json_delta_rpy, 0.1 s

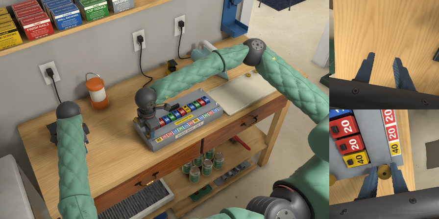R 652 345 89, 0 0 -100, -100 4 0, 25. L 732 621 113, 0 0 -100, 100 -3 0, 36. Base. Camera -67 719 1066, 59 -37 -72, -56 -83 -3

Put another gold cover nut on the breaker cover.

{"right": {"position": {"x": 0.1, "y": 0.3, "z": -2.3}, "grip": 0.14}}
